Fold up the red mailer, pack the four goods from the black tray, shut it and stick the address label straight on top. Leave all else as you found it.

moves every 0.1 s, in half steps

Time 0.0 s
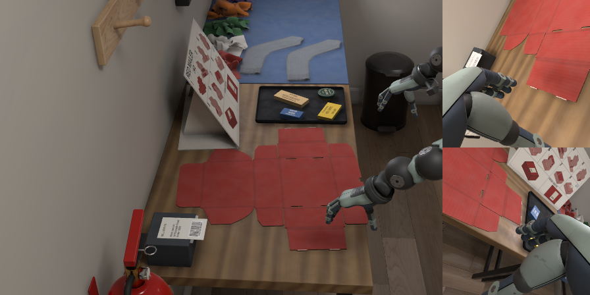C534 R615736631500600500410500544081t513490603i518589604m503590605r489590602e703684633 L565743524500600500589500455081t513510603i518411604m503411605r489410602e650669514

R502498499 L502498499
R502496499 L502496499
R502488499e497490500 L502488499e497490500
R500476497e497478500 L500478497e496478501
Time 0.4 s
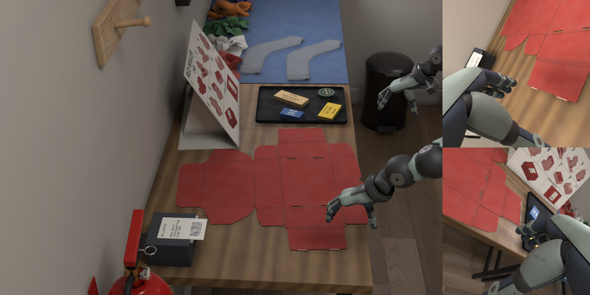C534 R615734631500600499410500544081t513490603i518589604m503590605r489590602e703683632 L565741524500600500589500455081t513510603i518411604m503411605r489410602e650669514

R500466497e497466500 L500466497e496466501
R503458498e497460500 L502458499e497460500
R503450498e499456498 L502450499e500458500
R502448499e498456497 L503448498e500458500
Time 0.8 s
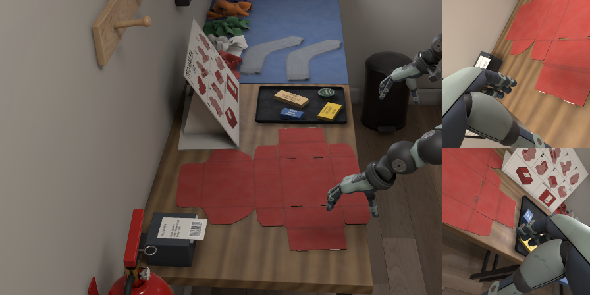C534 R615724631500600499410500544081t513490603i518589604m503590605r489590602e703675632 L565732524500600500589500455081t513510603i518411604m503411605r489410602e651660514

R502450499e498456497 L502450499e499458498
R502454499e497458500 L500456497e497458500
R500456497e497458500 L500458497e496458501
R500456497e497458500 L502458499e497458500
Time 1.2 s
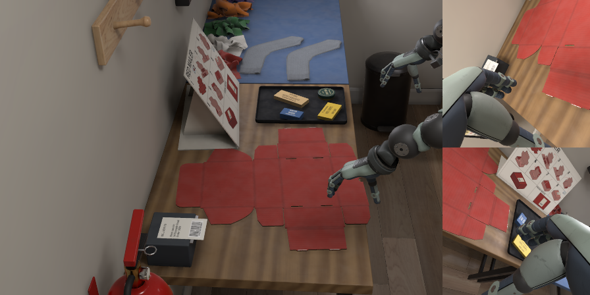C534 R615714631500600499410500544081t513490603i518589604m503590605r489590602e703666632 L565722524500600500589500455081t513510603i518411604m503411605r489410602e651651513

R502460499e497460500 L502458499e496460501
R502458499e497460500 L503458498e497460500
R502458499e497460500 L502460499e496460501
R502458496e497460500 L500458497e496460501
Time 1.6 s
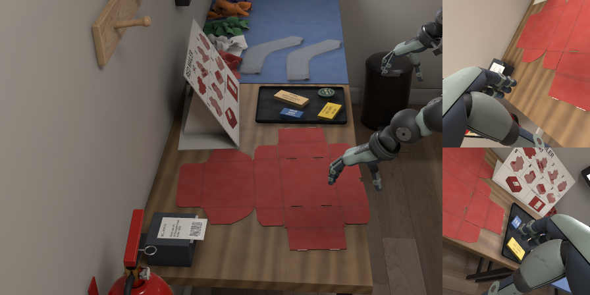C534 R615706631500600499410500544081t513490603i518589604m503590605r489590602e703657632 L565713524500600500589500455081t513510603i518411604m503411605r489410602e651642513

R502460496e497462502 L500460497e496460501
R502460499e497460502 L502460499e496460501
R502456499e497458500 L502458499e496458501
R502456499e497458500 L502458499e497458502
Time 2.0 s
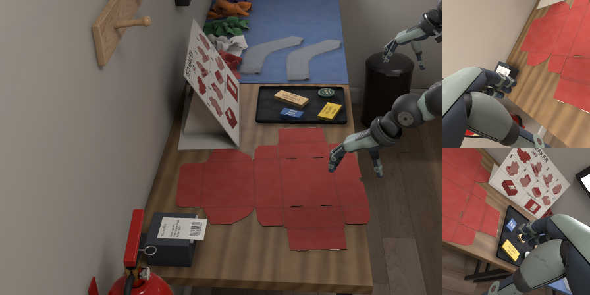C534 R615697631500600499410500544081t513490603i518589604m503590605r489590602e703648632 L565704524500600500589500455081t513510603i518411604m503411605r489410602e651633513

R502456499e497458500 L502458496e496460501
R502458499e497458500 L502456496e497460500
R502458496e497460500 L502458499e497460500
R502458496e497460500 L502458499e496460501
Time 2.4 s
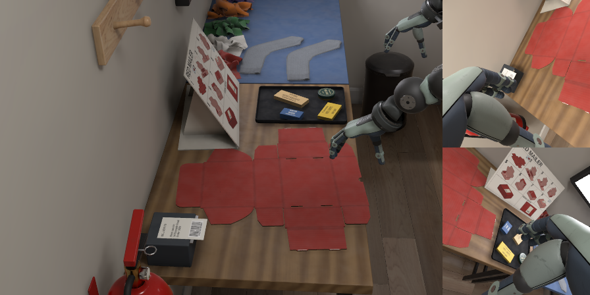C534 R615688631500600499410500544081t513490603i518589604m503590605r489590602e703639632 L565695524500600500589500455081t513510603i518411604m503411605r489410602e651624513

R502464499e497462502 L502464499e494462502
R502472499e496466505 L502474499e492464503
R502484499e495480504 L502484499e492478503
hold
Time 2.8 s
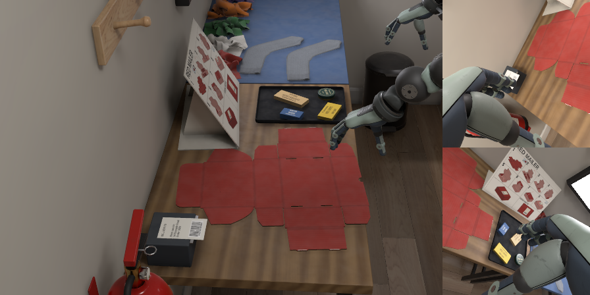C534 R615683631500600499410500544081t513490603i518589604m503590605r489590602e703632633 L565691524500600500589500455081t513510603i518411604m503411605r489410602e650616514

hold
L502498496
hold
hold
hold
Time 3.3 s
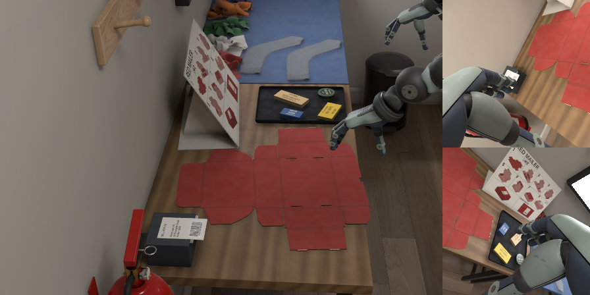C534 R615683631500600499410500544081t513490603i518589604m503590605r489590602e703632633 L565691524500600500589500455081t513510603i518411604m503411605r489410602e650617514

Le498494481
Le497488467
hold
hold
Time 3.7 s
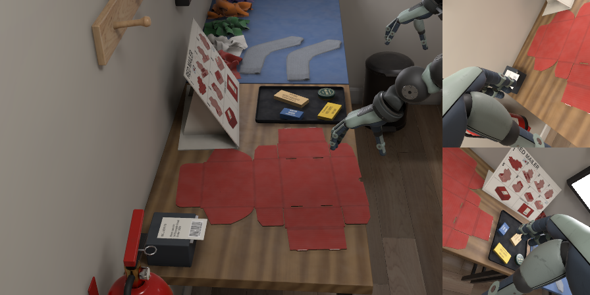C534 R615683631500600499410500544081t513490603i518589604m503590605r489590602e703632633 L565691524500600500589500455081t513510603i518411604m503411605r489410602e650615510

hold
hold
B501499501
B506494507
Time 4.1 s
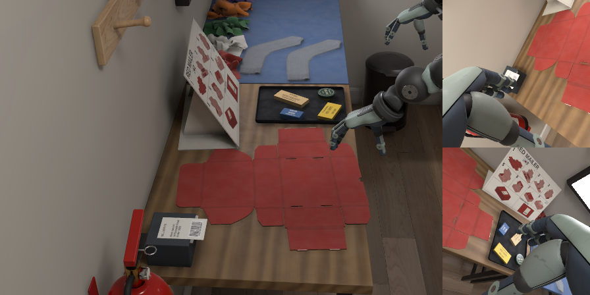C534 R615683631500600499410500544081t513490603i518589604m503590605r489590602e703632633 L565691524500600500589500455081t513510603i518411604m503411605r489410602e650615510

B513485515
B521477524
B528469532
B534463539
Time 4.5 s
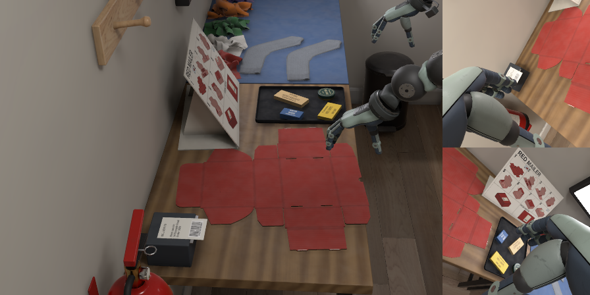C534 R605683636500600500408500538081t513490603i518589604m503590605r489590602e692632644 L562691526500600501592500461081t513510603i518411604m503411605r489410602e648615518

B539458545
B543455549
B545453551
B545452552
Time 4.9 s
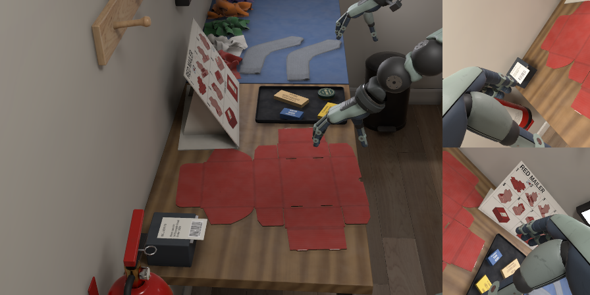C534 R581683646500600499403500525081t513490603i518589604m503590605r489590602e667632666 L555690531500600500597500475081t513510603i518411604m503411605r489410602e641615535

B545453551
B543455549
B539458545
B534463539
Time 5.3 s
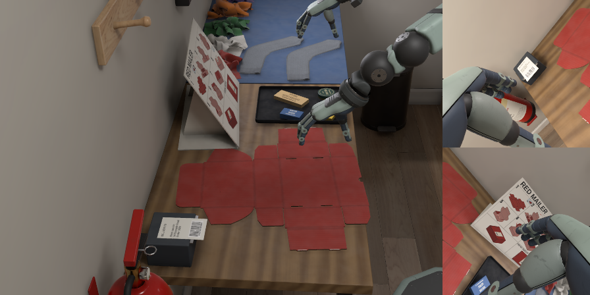C534 R556683653501600499401501510081t513490603i518589604m503590605r489590602e639632685 L547691535500600500599500489081t513510603i518411604m503411605r489410602e633615551

B528470532
B521477524
B513485516
B506493507
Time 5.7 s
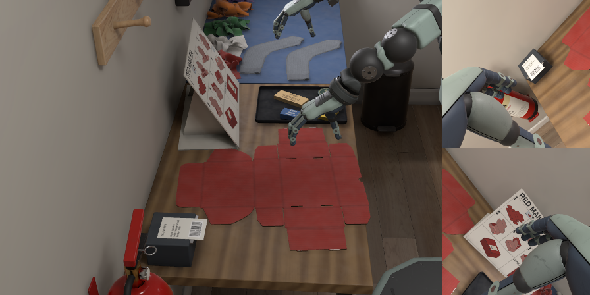C534 R543683654501600499400501502081t513490603i518589604m503590605r489590602e623631693 L543691536500600500600500497081t513510603i518411604m503411605r489410602e627615559

hold
hold
L502500499
hold
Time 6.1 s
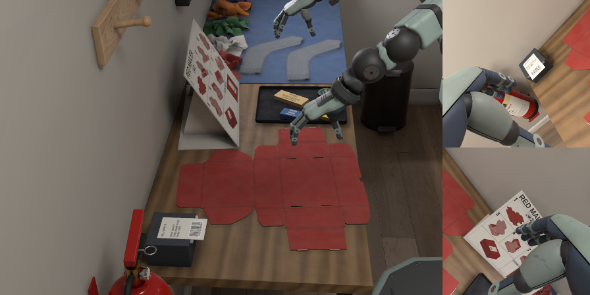C534 R543682654500600500400500502081t513490603i518589604m503590605r489590602e622632693 L543690535500600501600500497081t513510603i518411604m503411605r489410602e627615559

hold
hold
hold
hold
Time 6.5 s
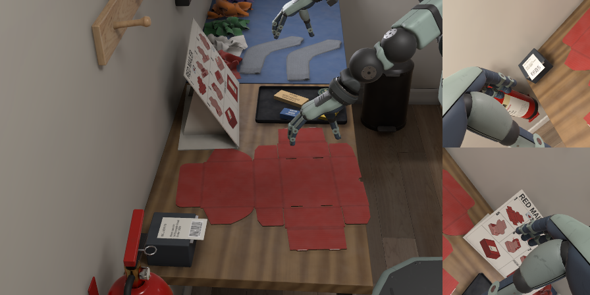C534 R542683654500600500400500502081t513490603i518589604m503590605r489590602e622632693 L543691536500600500600500497081t513510603i518411604m503411605r489410602e626615559

R503498498
L502500499i499500500m500510501r500506501
Li497500500m500537490r500528499
Li496500500m501550470r501552479
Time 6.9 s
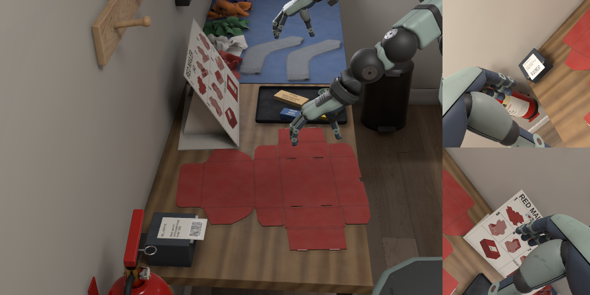C534 R542683654500600500400500502081t513490603i518589604m503590605r489590602e622632693 L543691536500600500600500497080t513510603i517411604m503424605r489419603e626615559

Li496500500m502539461r502549457
Lm502518469r501529459
Lr500507474
Lm500502494r501499491
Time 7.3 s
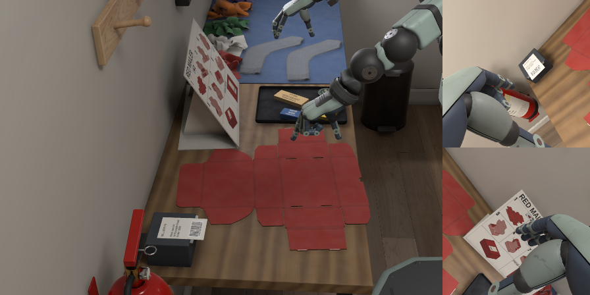C534 R543683654500600500400500502081t513490603i518589604m503590605r489590602e622632693 L543691536500600500600500497060t513511603i513412604m505463566r491467561e626615559

Lm500501496r500499495
hold
Ri498500500m500490501r500495501
Ri497500500m500463490r500472498
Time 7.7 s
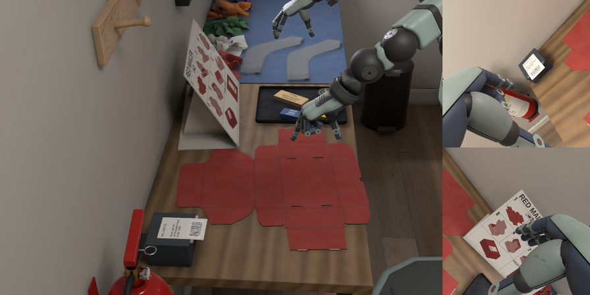C534 R542683654500600500400500502081t513490603i517589604m503588606r489589602e622632693 L543691536500600500600500497060t513511603i513412604m505464563r491466556e626615559

Ri496500500m501450470r501448478
Ri497500500m502461461r502452460
Ri498500500m502481469r501473457
Rm501495486r501493473
